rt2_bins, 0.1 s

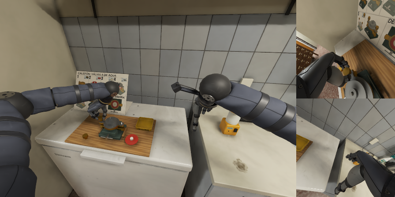R 561 4 222, 0 0 -100, 100 0 0, 96, tips 15 -12 123, 21 106 124, 4 106 125, -13 107 122, -28 104 102. L 496 491 116, 1 0 -100, 26 -96 0, 19, tips 15 -29 124, 24 -63 125, 6 -63 125, -10 -43 56, -22 -42 51. Base. Camera 133 36 552, 78 35 -52, 40 -92 0

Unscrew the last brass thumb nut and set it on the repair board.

0 128 128 128 128 128 128 0 128 128 128 128 128 128 128 128 128 128 128 128 128 128 128 128 128 128 127 127 167 245 128 128 128 128 128 128 128 128 128 128 128 128 128 128 128 128 128 128
